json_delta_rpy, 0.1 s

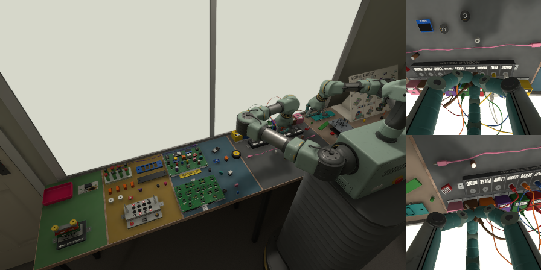R 547 -179 173, 27 6 -96, 57 79 21, 4, tips 0 -7 143, 11 4 145, -11 4 145. L 483 67 171, 20 -11 -97, -41 90 -18, 4, tips 0 7 143, 11 -4 145, -11 -4 145. Base. Camera -344 837 1099, 70 -25 -67, -35 -94 -2

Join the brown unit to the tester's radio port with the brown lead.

{"right": {"position": {"x": 14.5, "y": -3.9, "z": 3.8}, "rotation": {"roll": 3.1, "pitch": -1.8, "yaw": -2.0}, "grip": 0.00}, "left": {"position": {"x": 7.6, "y": -21.5, "z": 3.4}, "rotation": {"roll": -3.2, "pitch": -1.1, "yaw": 1.8}, "grip": 0.00}}
